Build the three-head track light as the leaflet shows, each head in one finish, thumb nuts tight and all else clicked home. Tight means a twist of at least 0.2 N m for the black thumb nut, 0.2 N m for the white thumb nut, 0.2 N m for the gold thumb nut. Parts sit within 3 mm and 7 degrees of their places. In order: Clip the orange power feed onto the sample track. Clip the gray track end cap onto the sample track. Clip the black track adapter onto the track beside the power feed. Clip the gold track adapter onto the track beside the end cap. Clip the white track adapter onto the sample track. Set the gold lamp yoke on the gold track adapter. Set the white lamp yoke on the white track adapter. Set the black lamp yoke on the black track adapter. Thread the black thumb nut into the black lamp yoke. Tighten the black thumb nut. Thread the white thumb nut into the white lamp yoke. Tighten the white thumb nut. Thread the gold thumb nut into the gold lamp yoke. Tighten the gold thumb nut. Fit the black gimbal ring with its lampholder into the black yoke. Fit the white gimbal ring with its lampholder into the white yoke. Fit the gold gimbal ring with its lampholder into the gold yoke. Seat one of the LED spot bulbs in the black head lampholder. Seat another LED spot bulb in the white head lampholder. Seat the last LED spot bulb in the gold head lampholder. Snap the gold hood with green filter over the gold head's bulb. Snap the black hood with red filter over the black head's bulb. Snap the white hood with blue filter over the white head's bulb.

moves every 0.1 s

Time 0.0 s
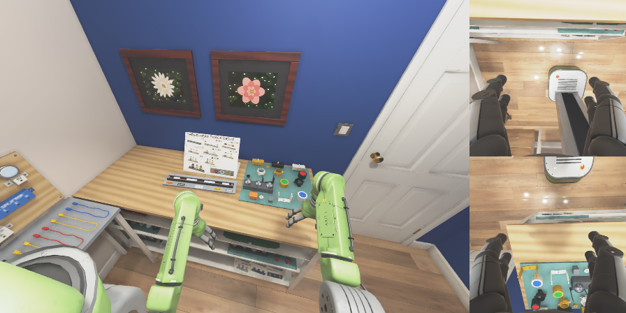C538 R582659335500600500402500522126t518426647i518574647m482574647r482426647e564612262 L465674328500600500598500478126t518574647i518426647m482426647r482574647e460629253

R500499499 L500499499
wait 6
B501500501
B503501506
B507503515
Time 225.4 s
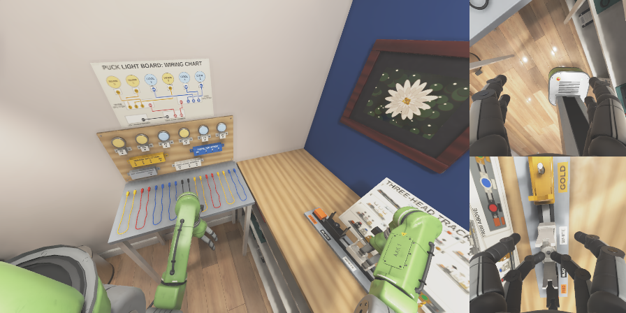C538 R638671310501600501402501481086t518449646i518551646m482511647r482487647e584621256 L466677329500600500597500478126t518574647i518426647m482426647r482574647e461640257

R490507499499563501500m500502502
R491507501499559501500
R493503502499543501500
R496498501499522501500m500504498r500500498
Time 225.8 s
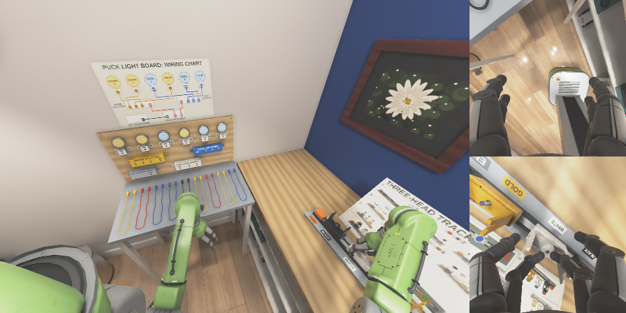C538 R635670310501600500413501549086t518449646i518551646m482512648r482486648e582625256 L466677329500600500597500478126t518574647i518426647m482426647r482574647e460640256

R502498498499487501500m500507498r500501497
R506498496500457500500m500504498
R507498496500443500500m500500501r500501500
R507498498500440500500r500500501
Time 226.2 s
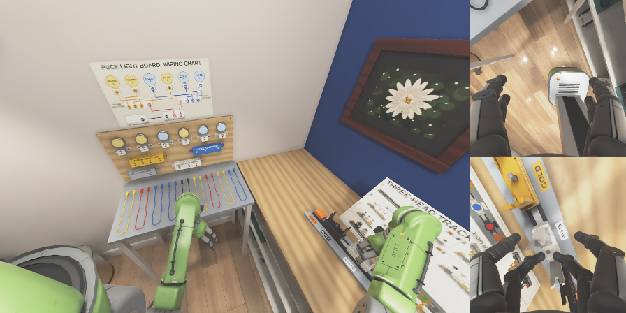C538 R637670309500600500400500491086t518449646i518551646m482516646r482487646e583623255 L465677328500600500597500478126t518574647i518426647m482426647r482574647e460640256

R508498502500439499500m500497501
R508499504500439499500
R507500505500439500500
R505500506500442500500
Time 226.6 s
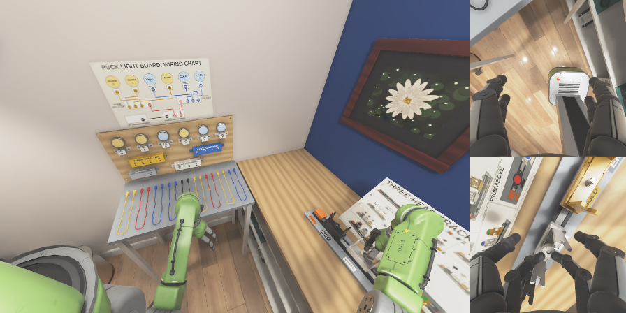C538 R641670311500600500444500417086t518449646i518551646m482513647r482487646e585618257 L465677329500600500597500478126t518574647i518426647m482426647r482574647e460640256

R502504504501458500500e502493503
R500507502501480499500e500497501
R498507496500514499500
R496507493500544500500
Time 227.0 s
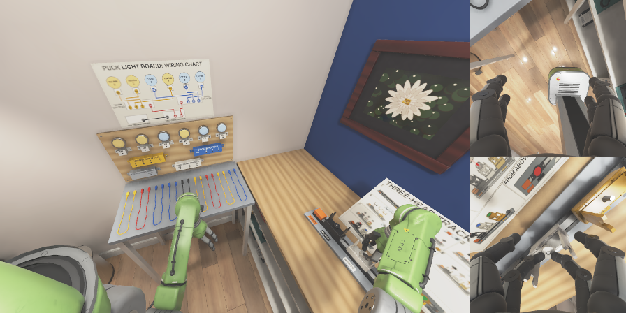C538 R641672312501600501453501412086t518449646i518551646m482512646r482487646e587616258 L466678329500600500597500478126t518574647i518426647m482426647r482574647e461640256

R494507492500559500500r500500501
R492506493500563500500m500501502
R491506495499563500500r500499502
R490506497499563501500m500502503
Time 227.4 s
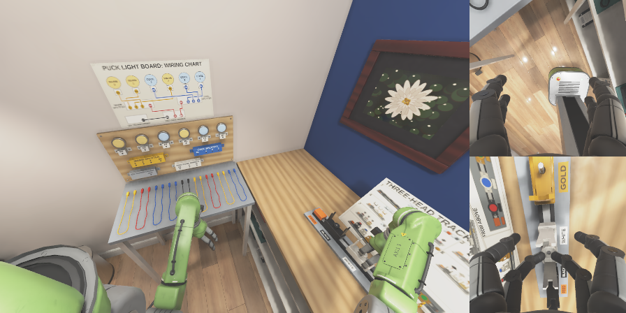C538 R638671310501600501402501481086t518449646i518551646m482513647r482488647e584622256 L466678329500600500597500478126t518574647i518426647m482426647r482574647e461640257

R489507499499563501500r500498502
R490506501499560501500r500497501
R492502502499543501500
R496498501499521501500
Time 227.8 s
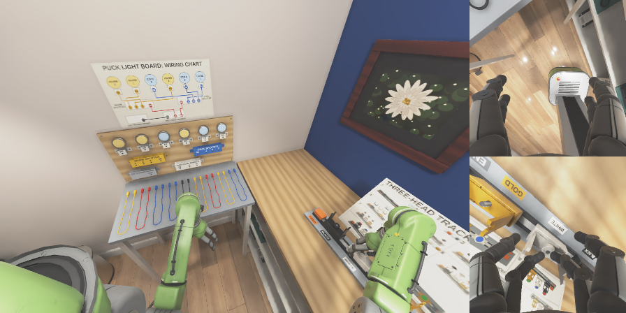C538 R635671310501600500413501549086t518449646i518551646m482511647r482486648e582626256 L466678329500600500597500478126t518574647i518426647m482426647r482574647e460640256

R502497499499487500500m500502499r500501499
R506498497500458500500m500503498
R507499496500443500500m500501498
R507499498500439500500m500500499
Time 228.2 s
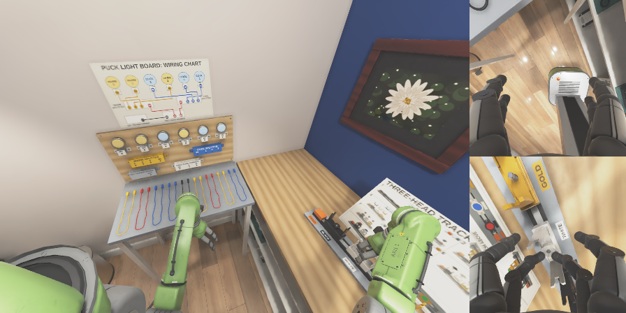C538 R637671309500600500400500491086t518449646i518551646m482514646r482487647e583623255 L465678328500600500597500478126t518574647i518426647m482426647r482574647e460640256

R508499501500439500500m500499500
R508499503500439500500
R507499505501439499500
R505500506501442499500
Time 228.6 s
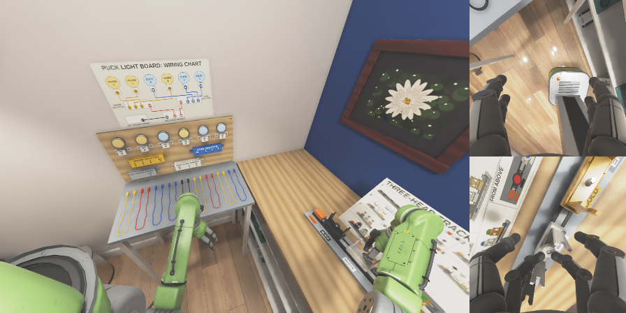C538 R641671311500600501444501417086t518449646i518551646m482513646r482487646e585618257 L465678329500600500597500478126t518574647i518426647m482426647r482574647e460640256

R502504505500458500500
R500507502500480500500
R497506497500514500500e498503498
R495506492500544500500m500500501r500498501e494508494
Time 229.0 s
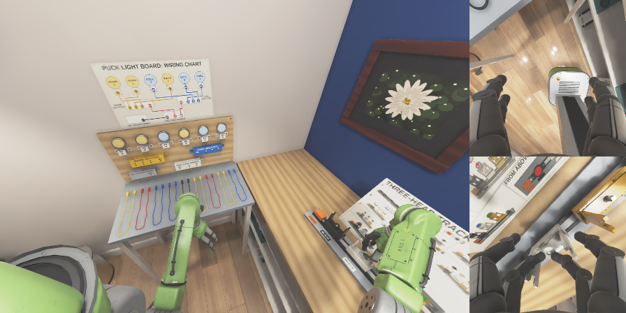C538 R641672312500600501452501412086t518449646i518551646m482512645r482488646e587617258 L466678329500600500597500478126t518574647i518426647m482426647r482574647e460640256

R493506491500559500500m500500502r500497502e493512493
R492506492499563500500m500500503r500496503
R490506494499563500500r500496503
R490507497499563501500m500502503r500495503
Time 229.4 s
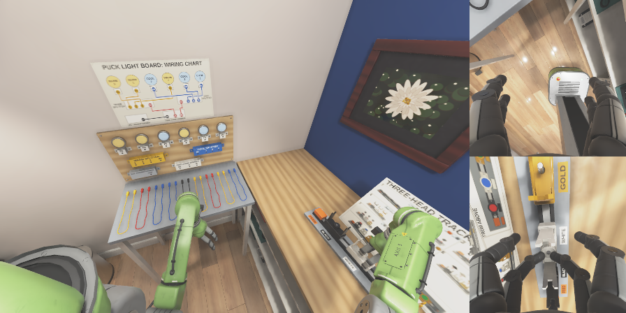C538 R638671310501600501402501481086t518449646i518551646m482511647r482487647e584621256 L466677329500600500597500478126t518574647i518426647m482426647r482574647e461640257

R490507499499563501500m500504502
R490506501499559501500
R493502502499543501500
R496498501499526501500
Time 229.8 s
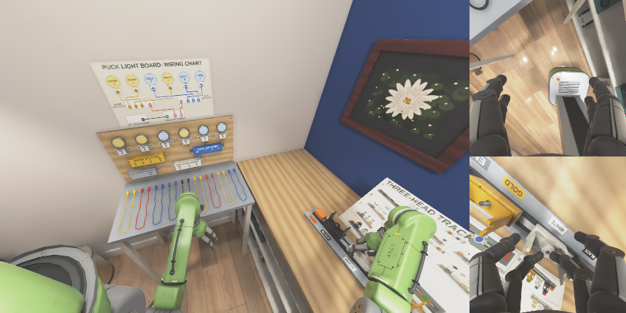C538 R635671310501600500413501549086t518449646i518551646m482511647r482484649e582625255 L466677329500600500597500478126t518574647i518426647m482426647r482574647e460640256

R498497500499512501500m500505500r500503497
Rm500506498r500504497
R498498498500501500500m500501498r500503498
Rm500499500
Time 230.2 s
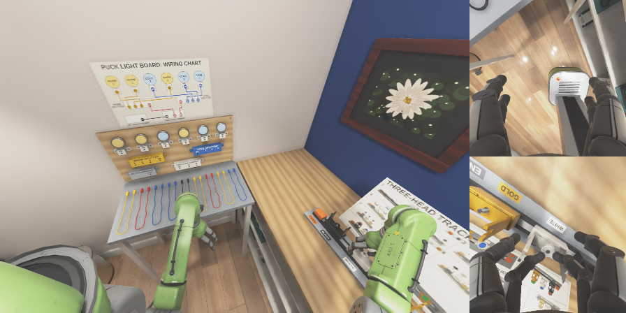C538 R634670309501600500417501555086t518449646i518551646m482515646r482487646e582625255 L465677328500600500597500478126t518574647i518426647m482426647r482574647e460640256

hold
R500499499500496500500
R504500498500475500500m500499500
R507500497500453500500m500499500
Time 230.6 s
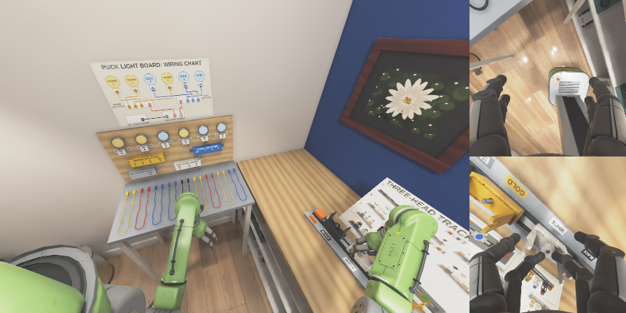C538 R635670309500600500406501534086t518449646i518551646m482514647r482487646e582624255 L466677329500600500597500478126t518574647i518426647m482426647r482574647e460640256

R508499498500442500500
R508499499500439500500
R508499501501439500500
R507499503501439500500e505487503
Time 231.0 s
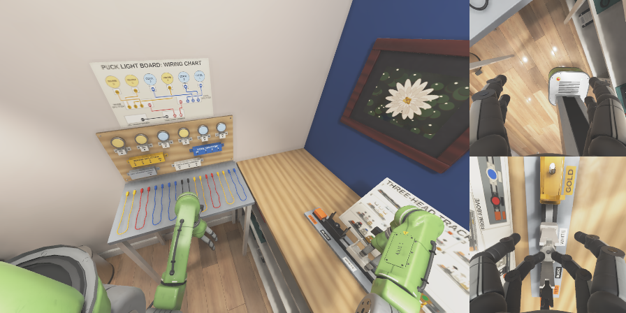C538 R639670309500600500414500449086t518449646i518551646m482513647r482487646e584620256 L465677329500600500597500478126t518574647i518426647m482426647r482574647e460640256

R506499505500439499500
R505500506500442499500
R503504505501458500500
R500508502501480500500
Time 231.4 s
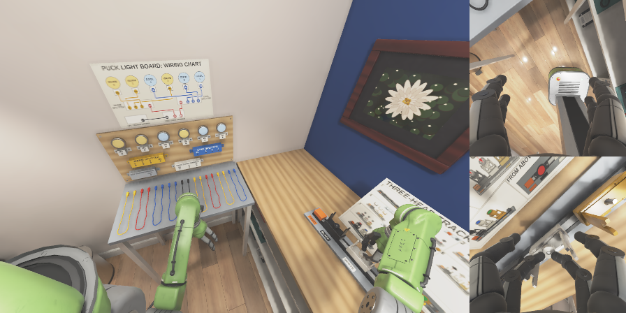C538 R641672312499600501468500405086t518449646i518551646m482513646r482487646e586616258 L466678329500600500597500478126t518574647i518426647m482426647r482574647e460640256

R498507497500515499500
R496506493500544499500m500500501
R494506492500559500500m500501502
R492506493500563500500m500500503
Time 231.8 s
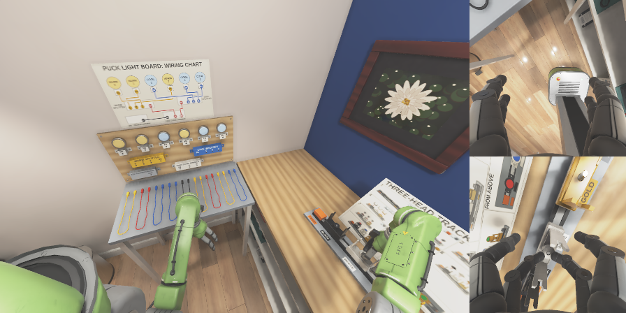C538 R640672310501600501420501440086t518449646i518551646m482512645r482487647e585619257 L466678329500600500597500478126t518574647i518426647m482426647r482574647e461640257

R490506495500563500500m500499502r500501500
R490506497499563500500m500498502
R490506500499563501500m500500503e495510499
R491505502499559501500m500501503r500503499e496508500
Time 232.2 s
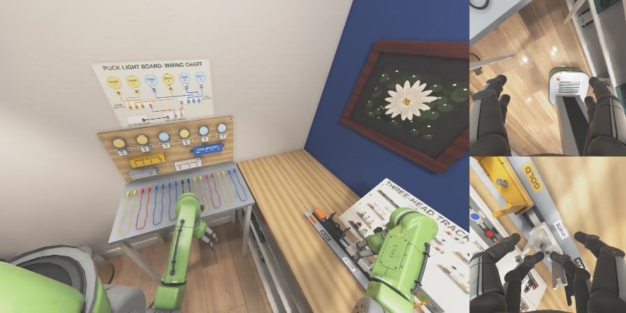C538 R636672310501600501403501524086t518449646i518551646m482510647r482485647e583624256 L466678329500600500597500478126t518574647i518426647m482426647r482574647e461640257

R494501501499544501500m500503503r500504499e497505501
R497497501499522500500m500507502r500506497e499500501
R502497499499487500500m500509501r500507497
R506498497500457500500m500509499r500501499
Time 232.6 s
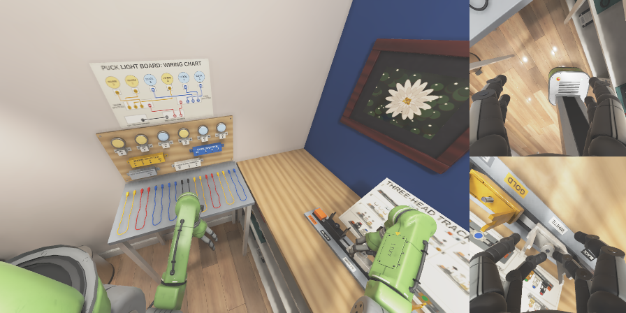C538 R635671309500600500406501533086t518449646i518551646m482517648r482491645e582623255 L465678329500600500597500478126t518574647i518426647m482426647r482574647e460640256

R508499496500443500500m500500498r500497501
R508498498500440500500m500496499r500496502
R507498501500439500500
R507499504501438500500m500497500
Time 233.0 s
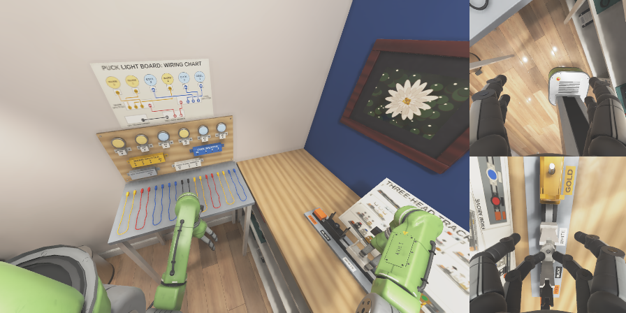C538 R639671310500600500414500449086t518449646i518551646m482514647r482488647e584619256 L466677329500600500597500478126t518574647i518426647m482426647r482574647e460640256

R507500505501439499500m500498500
R505500506500442499500
R502504505500458499500
R500507502500480500500
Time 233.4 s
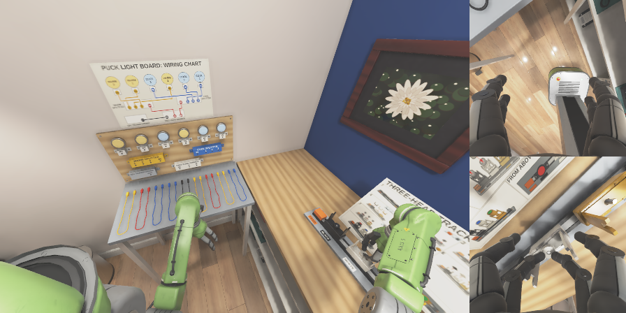C538 R641672312500600500468500405086t518449646i518551646m482513646r482488647e586616258 L466678329500600500597500478126t518574647i518426647m482426647r482574647e460640256

R498507496501514500500
R496507492500544500500r500499500
R493507492500559500500
R492507493499563500500e493512495
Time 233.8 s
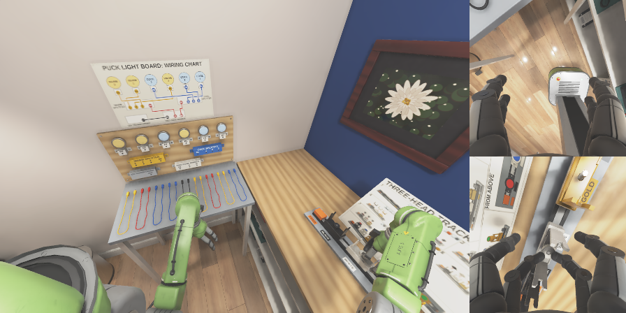C538 R640672310501600501420501440086t518449646i518551646m482513646r482487646e585619257 L466678329500600500597500478126t518574647i518426647m482426647r482574647e461640257

R490506495499563500500m500501502r500499501e493510495
R490506497499563501500
R490506499499562501500m500502503r500499502
R490506501499560501500
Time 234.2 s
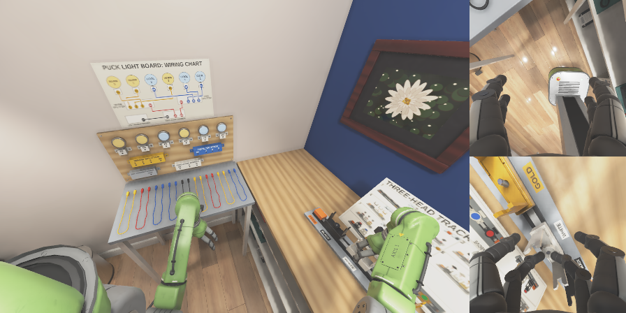C538 R636671309501600501403501524086t518449646i518551646m482512647r482487647e583622256 L466677329500600500597500478126t518574647i518426647m482426647r482574647e461640257

R492502502499544500500
R496498501499521500500
R502497499499487501500m500502499r500501499
R506498497500458501500m500503498
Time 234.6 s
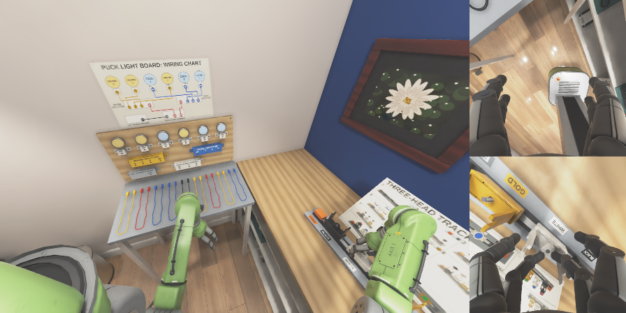C538 R635671309500600500406501534086t518449646i518551646m482513647r482487647e582623255 L465677329500600500597500478126t518574647i518426647m482426647r482574647e460640256

R508498497500443500500
R507499498500439500500m500500499
R507499501500439500500m500499500
R507499503500439500500m500499501
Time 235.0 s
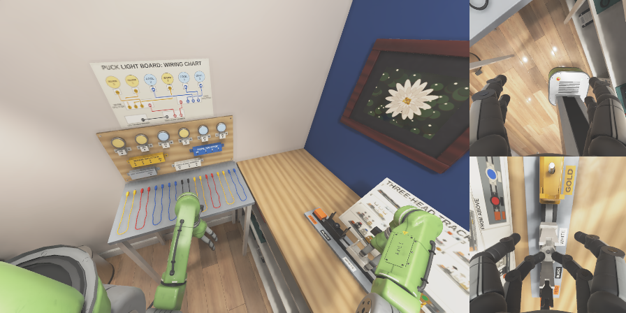C538 R639671310500600500414500449086t518449646i518551646m482513646r482488647e584619256 L466677329500600500597500478126t518574647i518426647m482426647r482574647e460640256

R507499505501439499500
R505500506501442499500e504488504
R503504505500458500500
R500508501500480500500
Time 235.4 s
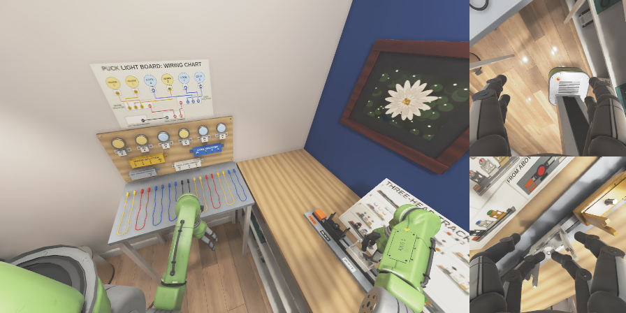C538 R641672312500600500468500405086t518449646i518551646m482513646r482488646e586615258 L465678329500600500598500478126t518574647i518426647m482426647r482574647e460641256

R497507496501514500500
R495506492500544500500r500498501
R493506492499559500500
R492506493499562500500m500503502
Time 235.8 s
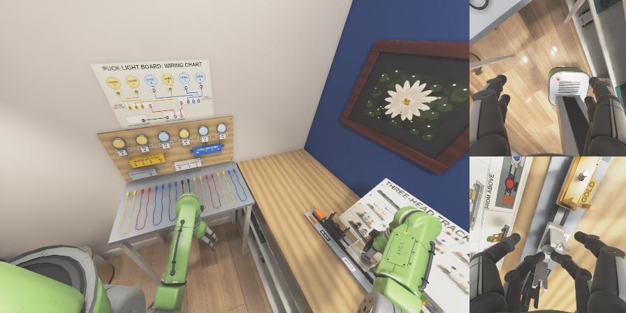C538 R640672310501600501420501440086t518449646i518551646m482512646r482488646e585618257 L466678329500600500597500478126t518574647i518426647m482426647r482574647e460641256

R490506495499563500500m500503503r500498502
R489506497499563501500
R489506499499563501500m500504503r500497502
R490506501499560501500
